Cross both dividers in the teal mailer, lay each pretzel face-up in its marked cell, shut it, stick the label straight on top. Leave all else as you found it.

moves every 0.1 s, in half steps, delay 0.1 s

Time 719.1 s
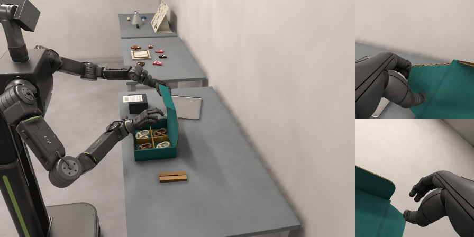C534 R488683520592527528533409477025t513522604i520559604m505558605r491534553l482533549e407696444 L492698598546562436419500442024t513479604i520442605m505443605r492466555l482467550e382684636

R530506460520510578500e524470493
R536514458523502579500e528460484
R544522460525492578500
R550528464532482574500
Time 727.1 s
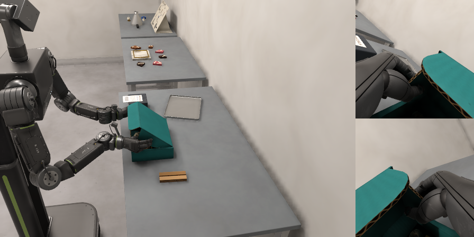C534 R474717524581516556558487420017t513525604i517556606m504555605r492536548l482534543e379717460 L463717584596517478476513404000t515467604i516455605m505456604r491464547l482465543e352717608

Rt500486500i502511500m501512500r500499502 Lt497483492i501514493m500507496
Rr500500502l500500501
Lt496483493
hold
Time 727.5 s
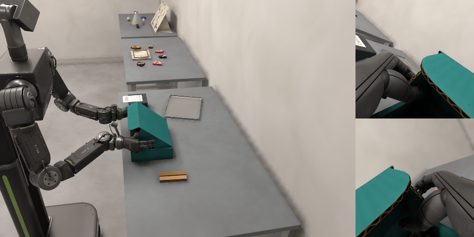C534 R474717524581516556558487420054t513507605i520574605m505572605r492534552l482533547e379717460 L463717584596516478476513404000t515467603i515456605m505456604r491464547l482465543e352717608

Rr500500502l500500501
Rl500500501 Lt496482492m499507497
R485498497l500500501e497498490
R451498492r500499501l501500502e474498476
R419490480496494500500e454494448
